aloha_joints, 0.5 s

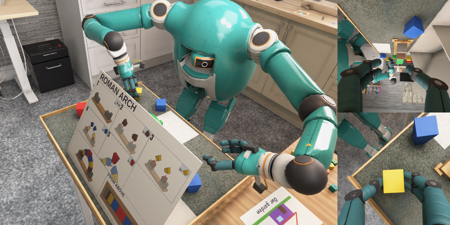R joints 71 70 -39 129 98 -88 36, 356 -154 45, -20 28 -94, 81 58 0, 36, tips 0 -27 145, 12 26 146, -12 26 146. L joints 80 70 -35 58 -47 106 -1, 540 305 155, -24 -81 -53, 96 -28 0, 52, tips 0 35 145, 12 -34 146, -12 -34 146. Torso joints 377. Base. Camera 995 424 648, -65 -41 -64, -58 81 8
[1.391, 1.223, -0.603, 1.010, -0.818, 1.851, -0.014, 0.42, 0.000, 0.035, 0.145, 0.012, -0.034, 0.146, -0.012, -0.034, 0.146, 1.241, 1.223, -0.689, 2.250, 1.715, -1.539, 0.632, 0.28, 0.000, -0.027, 0.145, 0.012, 0.026, 0.146, -0.012, 0.026, 0.146, 0.377, 0.000, 0.000, 0.000]

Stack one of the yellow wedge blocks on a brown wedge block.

[1.391, 1.222, -0.604, 1.007, -0.819, 1.853, -0.015, 0.42, 0.000, 0.036, 0.145, 0.012, -0.034, 0.146, -0.012, -0.034, 0.146, 1.190, 1.300, -0.515, 2.257, 1.847, -1.370, 0.734, 0.16, 0.000, -0.012, 0.140, 0.012, 0.013, 0.143, -0.012, 0.014, 0.143, 0.377, 0.000, 0.000, 0.000]
